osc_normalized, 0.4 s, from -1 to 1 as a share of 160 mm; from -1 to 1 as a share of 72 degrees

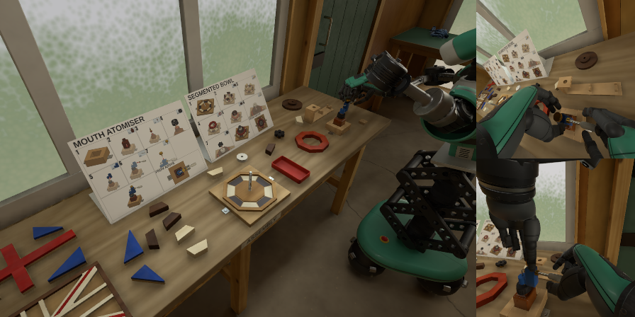R 495 69 134, 34 70 -63, 91 -7 42, 15, tips 15 26 124, 15 68 126, 6 44 74, -10 40 66, -22 40 60. L 497 125 162, 0 -1 -100, -78 -62 1, 27, tips 15 -26 125, 24 -68 125, 7 -68 125, -10 -41 66, -22 -39 59. Base. Camera -31 1365 789, 56 -54 -63, -69 -72 1

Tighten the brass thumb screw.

[0.000, 0.000, 0.000, 0.000, 0.000, 0.000, 0.71, 0.000, 0.000, 0.000, 0.000, 0.000, 0.000, 0.000, 0.000, 0.000, 0.000, 0.000, 0.000, 0.000, 0.000, 0.000, 0.005, -0.002, -0.001, -0.001, 0.001, 0.597, 0.42, 0.000, 0.000, 0.000, 0.000, 0.000, 0.000, 0.000, 0.000, 0.000, 0.000, 0.000, 0.000, 0.000, 0.000, 0.000, 0.000, 0.000, 0.000]
